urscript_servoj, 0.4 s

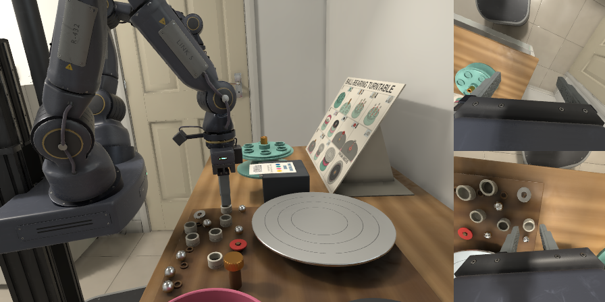R joints -9 25 -17 121 -23 35 19, 377 -247 51, 0 0 -100, 11 99 0, 40. L joints -16 7 -13 98 -19 78 8, 402 263 267, 0 0 -100, 0 100 0, 110. Torso joints 466. Base. Camera 282 -843 329, 17 95 -28, 98 -20 -8
servoj([-0.1500, 0.4417, -0.2922, 2.1091, -0.3959, 0.6070, 0.3235]) # right
rq_move(163) # right
servoj([-0.2828, 0.1185, -0.2183, 1.7024, -0.3317, 1.3595, 0.1417]) # left
rq_move(0) # left
set_torso([0.466])
set_base([0.000, 0.000, 0.0000])

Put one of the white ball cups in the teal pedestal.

servoj([-0.1535, 0.4405, -0.2931, 2.1112, -0.4024, 0.6001, 0.3233]) # right
set_base([0.000, 0.000, 0.0004])
